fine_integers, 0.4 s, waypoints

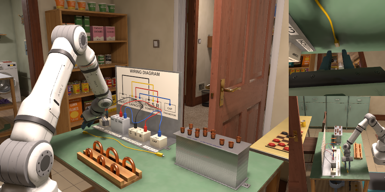R 490 435 866, -8 66 -74, -99 -12 0, 26. Base. Camera -118 -631 1296, 67 70 -23, 72 -69 -1
49011,43488,86571,-19188,16928,7328,2628,0,0,0

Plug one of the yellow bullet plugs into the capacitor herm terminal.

48758,43719,83590,-19673,15859,8069,2628,-14,0,0
